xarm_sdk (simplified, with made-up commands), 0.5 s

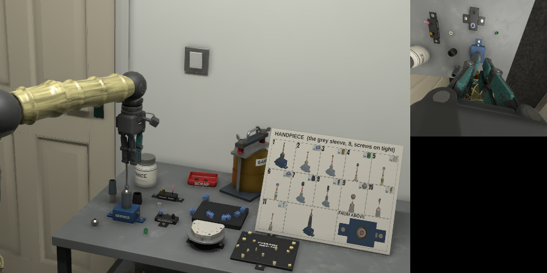R 640 -227 218, 0 0 -100, -57 -82 0, 11. Base. Camera 562 -1902 896, 17 93 -34, 99 -16 5
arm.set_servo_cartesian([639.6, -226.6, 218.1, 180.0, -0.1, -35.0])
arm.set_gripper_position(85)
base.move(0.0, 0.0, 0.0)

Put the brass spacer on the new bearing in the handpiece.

arm.set_servo_cartesian([639.7, -226.3, 213.4, 180.0, -0.1, -35.0])
arm.set_gripper_position(65)
